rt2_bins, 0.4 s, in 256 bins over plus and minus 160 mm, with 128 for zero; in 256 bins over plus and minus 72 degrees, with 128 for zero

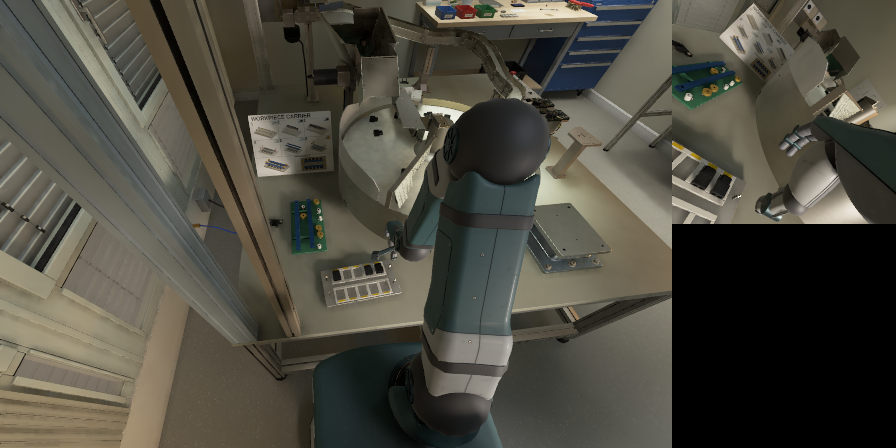R 483 -51 196, 9 -7 -99, 99 -7 10, 70, tips 15 4 124, 24 89 125, 7 89 125. Base. Camera 15 166 919, 62 -5 -79, -8 -100 0

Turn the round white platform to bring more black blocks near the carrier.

0 136 94 193 128 122 117 69 128 128 128 128 128 128 128 128 128 128 128 128
